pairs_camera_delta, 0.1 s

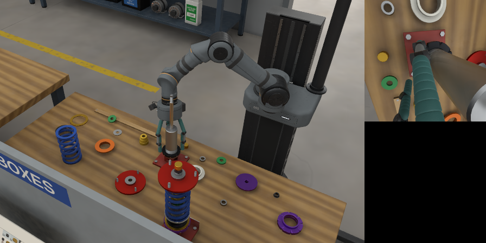R -50 101 1558, 0 89 45, 16 44 -88, 91. Base. Camera 1159, 2 -76 -65

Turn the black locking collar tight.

position x=+1 y=+0 z=+0 rotation rx=-0.3 ry=+0.2 rz=-0.3 grip=+13 | base forward=+0 left=+0 turn_left=+0.0
